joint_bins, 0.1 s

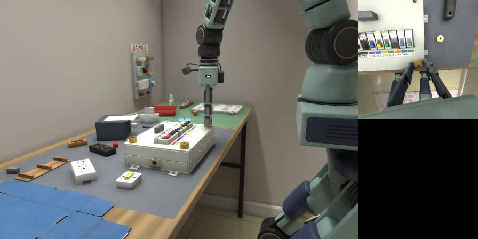R joints -25 26 -43 130 32 34 125, 381 -86 874, 0 -1 -100, 21 -98 1, 34. Torso joints 340. Base. Camera 140 797 1093, 36 -90 -23, -93 -36 -2

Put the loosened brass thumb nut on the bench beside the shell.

126 129 124 128 133 130 144 23 128 128 128 128
